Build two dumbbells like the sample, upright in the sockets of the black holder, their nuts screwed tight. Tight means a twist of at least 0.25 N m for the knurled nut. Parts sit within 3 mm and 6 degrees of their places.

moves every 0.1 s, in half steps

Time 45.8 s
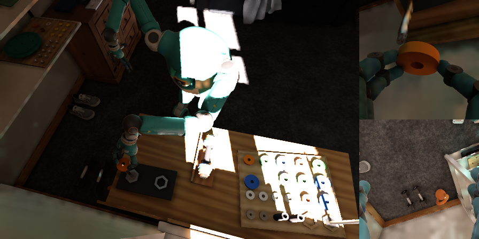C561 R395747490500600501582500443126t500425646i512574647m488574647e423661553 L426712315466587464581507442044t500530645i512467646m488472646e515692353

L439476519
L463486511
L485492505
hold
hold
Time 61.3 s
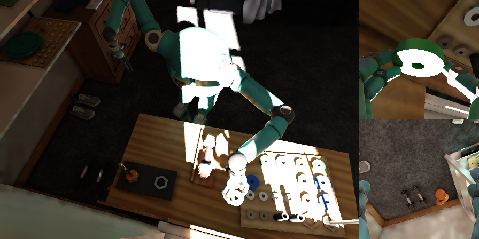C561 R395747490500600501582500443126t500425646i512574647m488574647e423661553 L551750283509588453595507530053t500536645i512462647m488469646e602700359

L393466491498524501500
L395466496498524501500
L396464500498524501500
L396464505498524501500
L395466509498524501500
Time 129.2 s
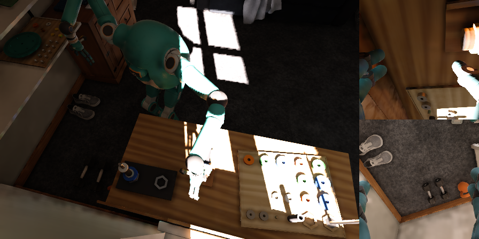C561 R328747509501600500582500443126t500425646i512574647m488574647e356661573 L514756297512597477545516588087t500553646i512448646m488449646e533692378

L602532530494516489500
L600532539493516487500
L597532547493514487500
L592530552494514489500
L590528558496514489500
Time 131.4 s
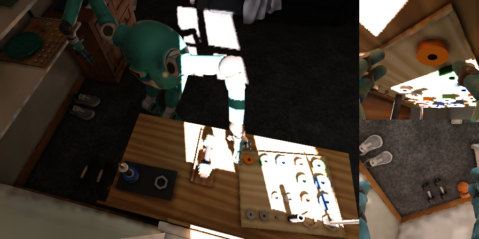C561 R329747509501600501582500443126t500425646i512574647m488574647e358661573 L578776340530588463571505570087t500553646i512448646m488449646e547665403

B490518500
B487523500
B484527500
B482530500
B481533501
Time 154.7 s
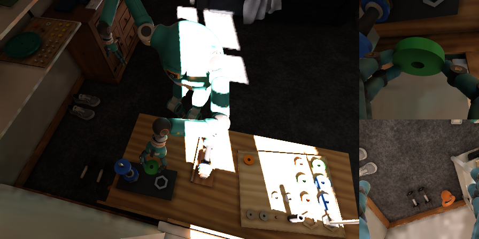C561 R384747504500600501582500443126t500425646i512574647m488574647e412662569 L456721313472587459588507454053t500536645i512463647m488468646e534708358

L399462514498518501500
L400462516498514501500
L400464516498510501500
L402464515499508503500
L420470513
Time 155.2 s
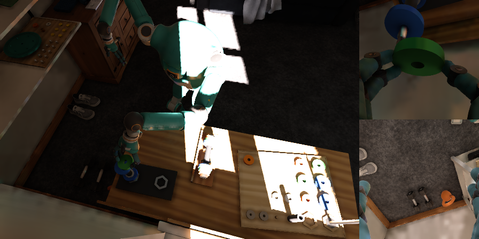C561 R384747504500600501582500443126t500425646i512574647m488574647e412662569 L428712317466586463582507443053t500536645i512463647m488468646e508697365

L443478512500502500500
L470488506
hold
hold
L502498499
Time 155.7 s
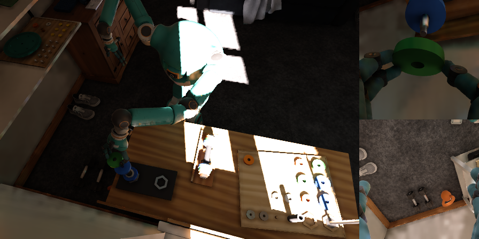C561 R384747504500600501582500443126t500425646i512574647m488574647e412662569 L420709319466587463581507442053t500536645i512463647m488468646e500692370

hold
L500504500
L502522499499500503500
L504536499498500505500
L503540497498500507500
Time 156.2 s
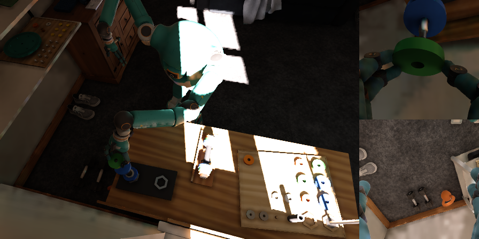C561 R384747504500600501582500443126t500425646i512574647m488574647e412662569 L420714318465586462581508442053t500536645i512463647m488468646e502696368

L502536499
L501530502
L501524502
L500526500
L502532499
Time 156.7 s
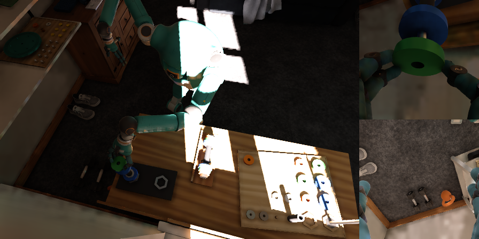C561 R384747504500600501582500443126t500425646i512574647m488574647e412662569 L420723318463585462581509442053t500536645i512463647m488468646e505703366

L501536502
L501538502
L501530502
L501520502
L500508500
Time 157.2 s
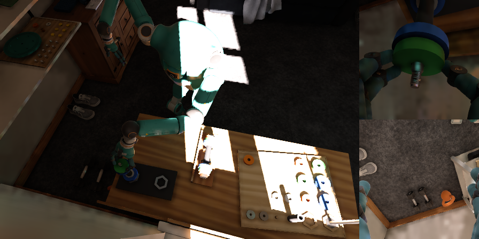C561 R384747504500600501582500443126t500425646i512574647m488574647e412662569 L420732318463585462581509442053t500536645i512463647m488468646e507709366

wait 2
L500502500t500485497i500515497m500510498
Lt500497500i500503500m500502500
Lt500501500i500499500m500499500
Lt500502500i500498500m500497500
Lt500503500i500497500m500496500
Lt500506500i500494500m500490500
Lt500509500i500491500m500485500
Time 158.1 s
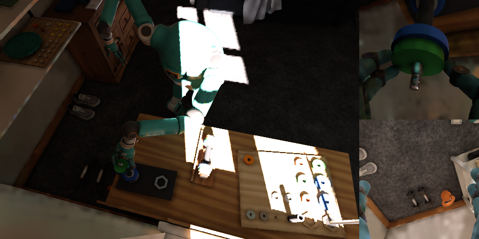C561 R384747504500600501582500443126t500425646i512574647m488574647e412662569 L420732318463585462581509442059t500539645i512459647m488466646e507709366

L500500500t500507500i500495500m500486500
Lm500494500
Lm500499500
Lm500502501
hold
L504494505m500501500
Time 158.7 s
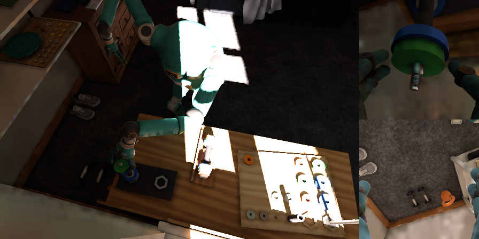C561 R384747504500600501582500443126t500425646i512574647m488574647e412662569 L420732318463585462581509442076t500547645i512453647m488454647e507709366

L515478514
L536466524
L564462531500498500500
L588472527e582506474
L602492513502496499500
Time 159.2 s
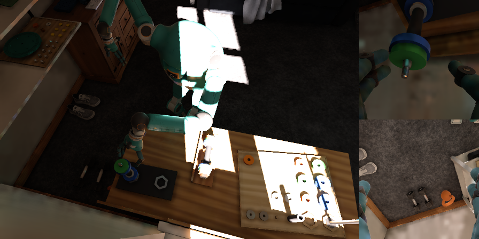C561 R384747504501600500582500443126t500425646i512574647m488574647e412662569 L433725324463584461581509442076t500547645i512453647m488454647e519710361

L610512500502494499500
L608528488502492499500
L606534482502492499500
L604536483502492499500
L607538484501490497500
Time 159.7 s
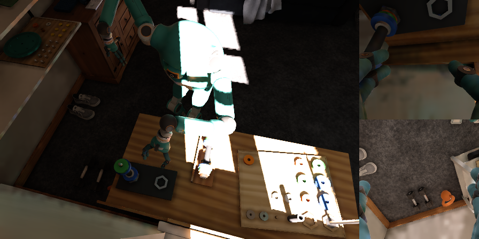C561 R384747504501600500582500443126t500425646i512574647m488574647e412662569 L462731322466585459585509448076t500547645i512453647m488454647e547717359

L605538486501490497500
L604538487502492499500
L607538490502492499500
L606538495502492499500
L605538497502492499500
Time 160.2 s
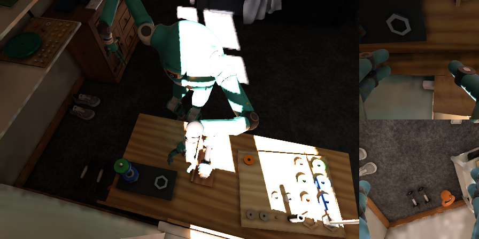C561 R384747504501600500582500443126t500425646i512574647m488574647e412662569 L492742319470585457589509456076t500547645i512453647m488454647e575718367

L606538501501492497500
L608538505501490497500
L602538507502490499500e586446557
L592534510502492499500e573466557
L585532513502494499500e558520556
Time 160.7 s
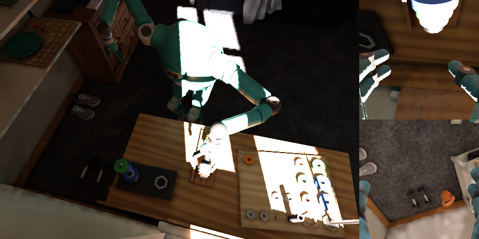C561 R384747504501600500582500443126t500425646i512574647m488574647e412662569 L519752320474586456592509463076t500547645i512453647m488454647e600709382

L593536516502492499500e551550561
L602540519503490497500e557552573
L605536523501492497500
L605536527501492497500
L604538531503490497500
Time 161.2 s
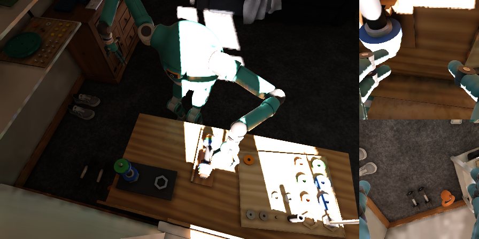C561 R384747504501600500582500443126t500425646i512574647m488574647e412662569 L546762326477587456595509469076t500547645i512453647m488454647e614722402

L602538532503490497500
L600538533501492497500
L599538535501492497500
L597536536502494499500
L595536537502496499500
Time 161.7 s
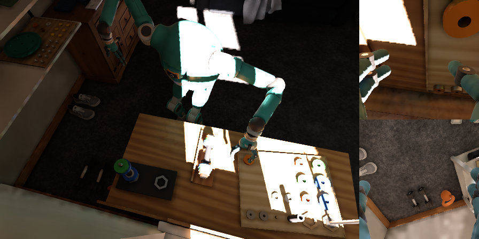C561 R384747504500600500582500443126t500425646i512574647m488574647e412662569 L573772335482588456597508476076t500547645i512453647m488454647e622728426

L580530529
L559522522499498498500
L532512512
L510504505
hold
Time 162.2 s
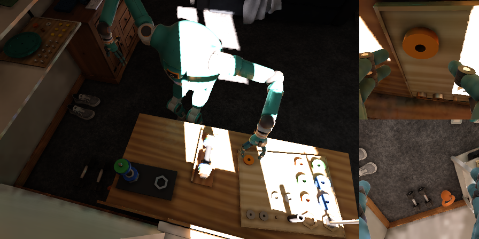C561 R384747504500600501582500443126t500425646i512574647m488574647e412662569 L587777340483588456597508477076t500547645i512453647m488454647e624729437

hold
L497510497500504500500t500498500i500502500m500503500
L496520495500508500500t500497500
L495532493500510500500t500489500i500508500m500509500
L495540491500508500500t500498500i500501500m500502500
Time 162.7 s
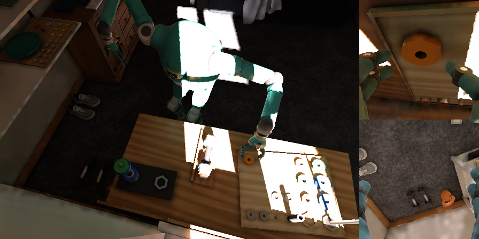C561 R384747504500600501582500443126t500425646i512574647m488574647e412662569 L586782339480588457596508472065t500541645i512458647m488459647e623731436

L497534492t500489499i500509499m500509499e491520493
L499522496t500503500i500500499m500498500
L497512499i500499500
hold
hold
hold
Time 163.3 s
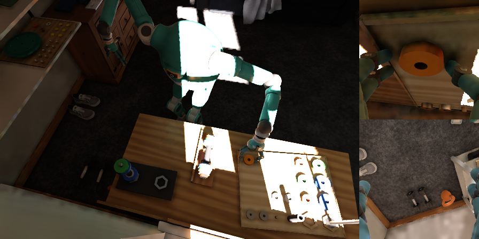C561 R384747504500600501582500443126t500425646i512574647m488574647e412662569 L586787338480588457596508471067t500543645i512458647m488458647e622734435

Lt500496500i500504500m500504500
Lt500488500i500512500m500512500
Lt500488500i500512500m500512500
Lt500489500i500511500m500511500
Lt500497499i500501499m500501499
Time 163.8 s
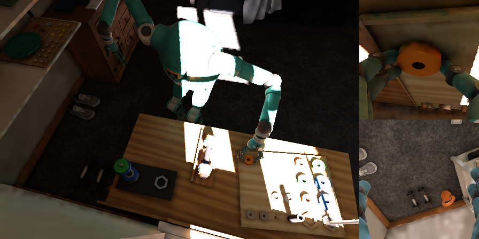C561 R384747504500600501582500443126t500425646i512574647m488574647e412662569 L586786338480588457596508471048t500534646i512467647m488469647e622734435

Lt500488497i500508498m500506498
Lt500479494i500515496m500512497
Lt500478493i500517496m500513497
L500500500t500475492i500523494m500516496
Li500524494m500515497
hold
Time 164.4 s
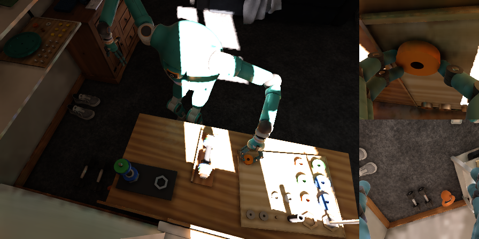C561 R384747504500600501582500443126t500425646i512574647m488574647e412662569 L586786338480588457595508471044t500531645i512467647m488472645e622734435

hold
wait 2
L500498500
L499480498
L492458496
L468440486500502500500
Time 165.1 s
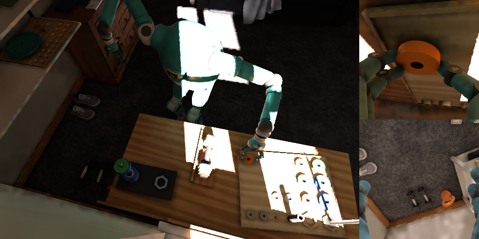C561 R384747504500600501582500443126t500425646i512574647m488574647e412662569 L585782338480588457596508471043t500531645i512467647m488473646e623732434

L443432476
L423436468500504500500
L411444463
L406454463500506500500
L405458463498508501500
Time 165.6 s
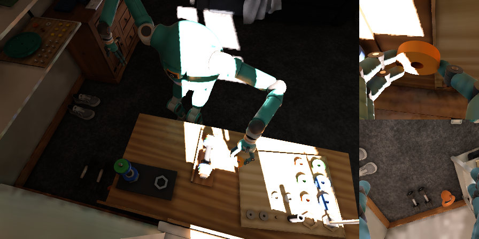C561 R384747504500600501582500443126t500425646i512574647m488574647e412662569 L567768331479588458595508469043t500531645i512467647m488473646e620725415

L405460463499506503500
L405460465501506502500
L401460467500508500500
L400460469498508501500
L404460474499506503500
